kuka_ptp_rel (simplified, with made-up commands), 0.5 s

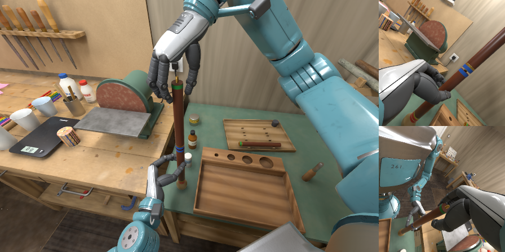R joints 91 33 -46 98 115 -99 -29, 399 -113 430, -1 3 -100, -22 97 3, 34, tips 15 22 124, 21 71 125, 4 71 125. L joints 16 17 -65 115 -50 -40 151, 395 -100 185, 34 -94 -8, -94 -34 0, 19, tips 14 -28 124, 20 -62 126, 4 -62 125. Torso joints 340. Base. Head -22 44. Camera 133 -31 600, 67 -27 -69, -38 -93 0

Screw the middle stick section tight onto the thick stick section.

R: PTP_REL {A1 0.57, A2 0.13, A3 -0.01, A4 2.34, A5 -0.56, A6 0.94, A7 2.46}
R: GRIP(22.2)
R: SET_thumb({thumb_x -0.4, thumb_y 5.9, thumb_z 0.0})
R: SET_index({index_x 0.0, index_y -6.2, index_z 0.1})
R: SET_middle({middle_x 0.0, middle_y -5.0, middle_z 0.1})
L: GRIP(4.2)
